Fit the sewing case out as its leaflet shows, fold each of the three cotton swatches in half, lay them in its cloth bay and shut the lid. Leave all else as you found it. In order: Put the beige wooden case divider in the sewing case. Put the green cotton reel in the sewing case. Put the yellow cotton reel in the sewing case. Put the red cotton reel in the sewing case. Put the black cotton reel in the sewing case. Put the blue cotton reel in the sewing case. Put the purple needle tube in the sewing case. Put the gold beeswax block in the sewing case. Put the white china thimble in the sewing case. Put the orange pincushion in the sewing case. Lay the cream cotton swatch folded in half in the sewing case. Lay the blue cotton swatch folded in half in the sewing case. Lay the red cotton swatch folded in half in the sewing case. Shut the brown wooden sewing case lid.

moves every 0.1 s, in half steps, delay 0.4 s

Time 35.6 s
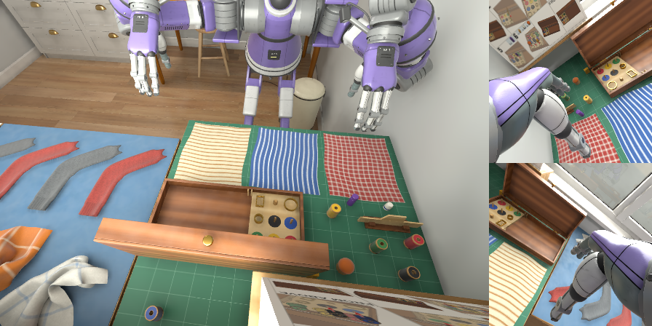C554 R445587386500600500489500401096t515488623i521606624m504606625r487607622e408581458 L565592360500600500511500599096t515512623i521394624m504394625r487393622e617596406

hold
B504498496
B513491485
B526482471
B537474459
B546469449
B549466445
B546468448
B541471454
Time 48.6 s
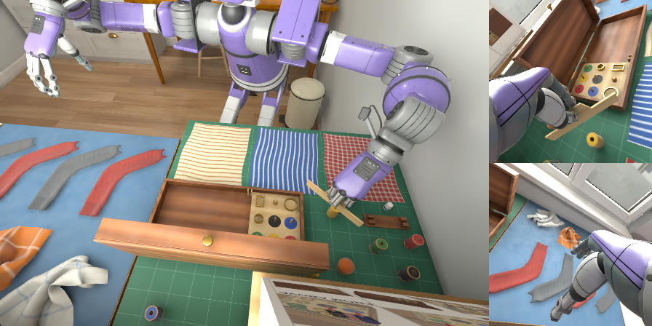C554 R388587385500600500463500407096t515488623i521606624m504606625r487607622e372581464 L550624318500600500580500560000t515460624i523447625m507447625r490458556e606591393

L432502498500532500500
L431502500500532500500
L431502500500532500500
L428504499500530500500
L425504498500530500500e440508455
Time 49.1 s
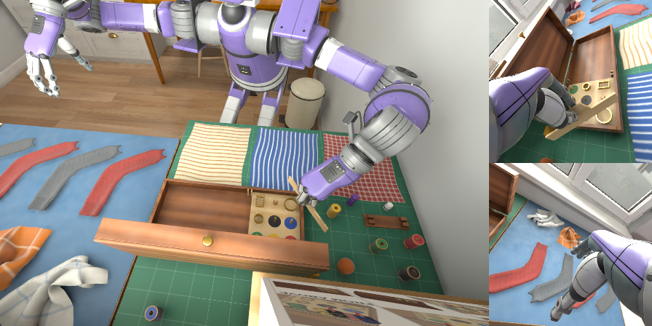C554 R388587385500600500463500407096t515488623i521606624m504606625r487607622e372581464 L533624318500600500594500535000t515460624i523447625m507447625r490458556e595598381

L421506499500530500500
L420506497500530500500
L430514498499526498500
L440520499498522501500
L465524497498512501500
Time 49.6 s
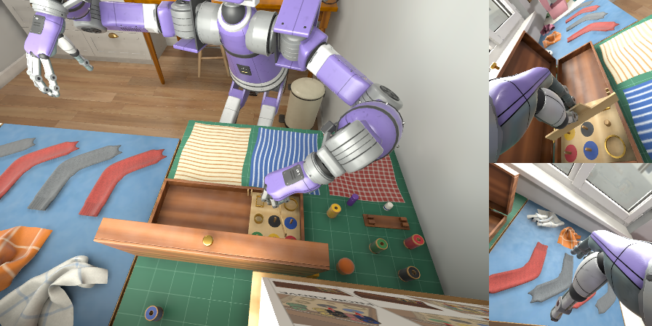C554 R388587385500600500463500407096t515488623i521606624m504606625r487607622e372581464 L514625318500600500600500506000t515460624i523447625m507447625r490458556e580602369

L484528498t502482493i499510496r500499500
L497520499
hold
hold
hold
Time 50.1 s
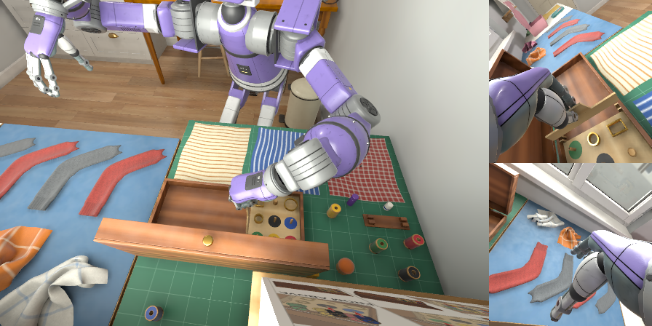C554 R388587385500600500463500407096t515488623i521606624m504606625r487607622e372581464 L500630317500600500599500488000t515460624i523447625m507447625r490458556e569605364

L502502496503502505500
L505506492504504509500
L503508493
L501508497
L500508500
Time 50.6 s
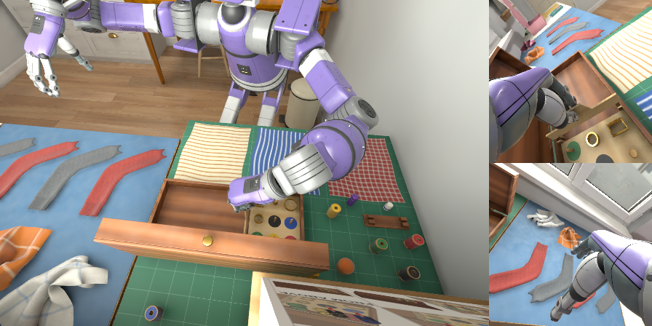C554 R388587385500600500463500407096t515488623i521606624m504606625r487607622e372581464 L499632317500600500599500488000t515461624i524447625m507447625r490457556e569605364

L500510500
L500510500
L500510500
L500508500
L500506500
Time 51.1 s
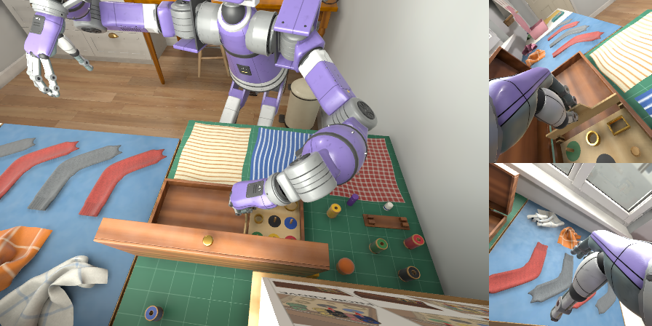C554 R388587385500600500463500407096t515488623i521606624m504606625r487607622e371581464 L500634316496600501599504486000t515461624i524447625m507447625r490457556e569607364

L500504500
hold
hold
hold
L500504500
